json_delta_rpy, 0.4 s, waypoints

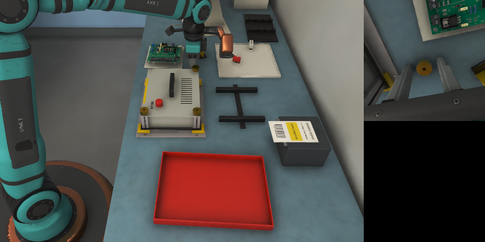R 515 473 12, -1 0 -100, -5 100 0, 42. Camera 582 -466 671, -8 70 -70, 99 11 0

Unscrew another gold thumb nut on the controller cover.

{"arm": {"position": {"x": 0.1, "y": -3.2, "z": 56.5}, "rotation": {"roll": -0.1, "pitch": 0.1, "yaw": -26.0}}}
